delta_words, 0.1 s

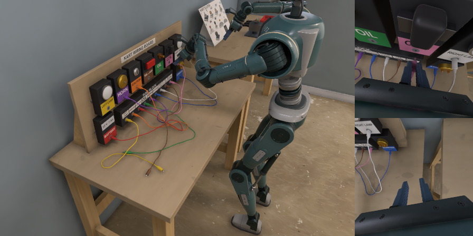R 300 602 1684, -49 86 12, 23 -1 97, 28. L -9 678 1479, -58 75 30, 48 1 88, 11. Base. Camera 882, 0 59 81, 100 1 0

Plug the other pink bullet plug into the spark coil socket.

R right 0 L left 9 up 1 away 2 tipaway 0 close 11 B500500500
